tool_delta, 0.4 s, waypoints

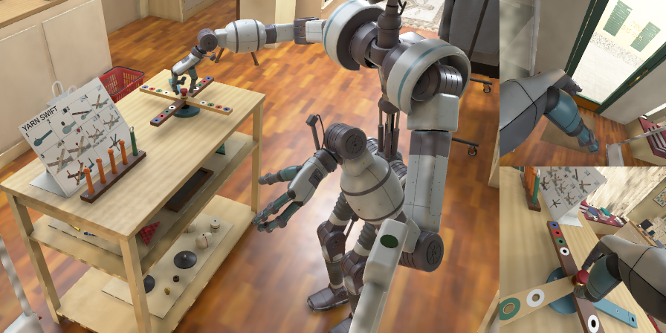R -285 1077 1981, -4 100 0, -95 -4 -31, 25, tips 21 26 153, 22 90 155, 9 54 93. L 42 799 912, -82 57 12, 8 -10 99, 119, tips 21 14 152, 30 -130 154, 6 -130 154. Base. Camera 1182, 1 61 80, 100 -1 0

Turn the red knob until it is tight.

R499501500499504433499t500500500i500500500m500500500 L500500500t500500500i500500500m500500500 B500500500
